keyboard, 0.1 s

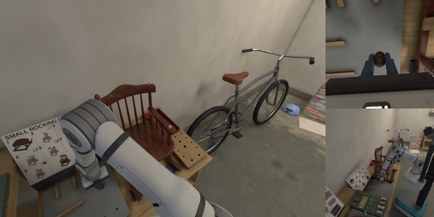R -325 802 327, 0 100 0, 82 0 58, 23. Base. Camera 907, 0 64 77, 100 0 0

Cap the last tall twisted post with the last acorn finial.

> a7 r18 w14 x23
